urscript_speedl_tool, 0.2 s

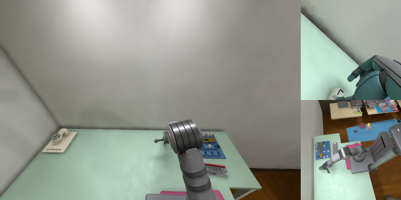R 111 725 482, -2 100 0, 14 0 99, 22, tips 13 15 104, 13 63 105, 6 36 62. Base. Camera 1576, 0 58 81, 100 0 0

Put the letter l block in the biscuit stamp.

speedl(in_tool([-0.002, 0.000, 0.000, 0.00, 0.00, 0.00]), a=5)
rq_move(186)
set_thumb([0.000, 0.000, 0.000])
set_index([0.000, 0.000, 0.000])
set_middle([0.000, 0.000, 0.000])
set_base([0.000, 0.000, 0.00])
